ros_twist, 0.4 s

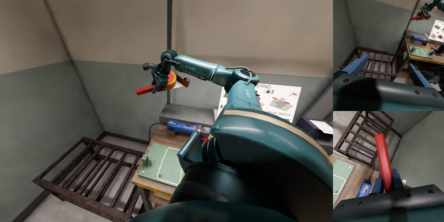R 501 -501 336, 53 2 -85, 76 -46 46, 22. L 526 324 353, 30 -86 -42, -95 -32 -2, 110. Base. Head -53 35. Camera 82 -71 607, 49 -65 -58, -80 -60 0

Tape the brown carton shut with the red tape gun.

right_twist: {linear: {x: -0.156, y: -0.202, z: -0.072}, angular: {x: 0.20, y: -0.14, z: -0.79}}
right_gripper: {position: 0.000}
left_twist: {linear: {x: 0.000, y: 0.000, z: 0.000}, angular: {x: 0.00, y: 0.00, z: 0.00}}
left_gripper: {position: 0.110}
cmd_vel: {linear: {x: 0.000, y: 0.000}, angular: {z: 0.000}}
head: {pan: 0.00, tilt: 0.00}
